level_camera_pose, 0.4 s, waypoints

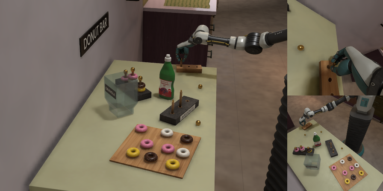R 246 862 2232, -4 100 2, -83 -5 56, 9, tips 15 35 124, 24 60 125, 6 58 125, -10 40 66, -21 39 60. Base. Camera 935, 1 45 89, 100 -1 0
R562715808496600502417495556009t500500500i500500500m500500500r500500500l500500500 B500500500

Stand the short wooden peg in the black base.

R562716808496600502417495555000i500493500m500497500r500500499l501500500
